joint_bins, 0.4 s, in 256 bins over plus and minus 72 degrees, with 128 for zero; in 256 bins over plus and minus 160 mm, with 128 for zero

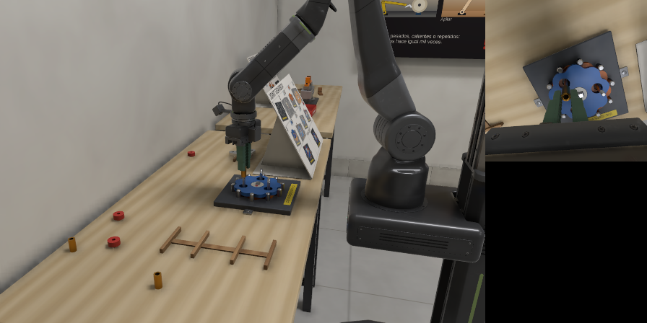R joints -14 30 104 0 45 30, 460 30 98, 0 0 -100, -28 -96 0, 14. Torso joints 485. Base. Camera 184 1013 494, 26 -90 -35, -96 -27 0

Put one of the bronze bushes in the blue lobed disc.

128 130 129 128 125 128 16 128 128 128 128
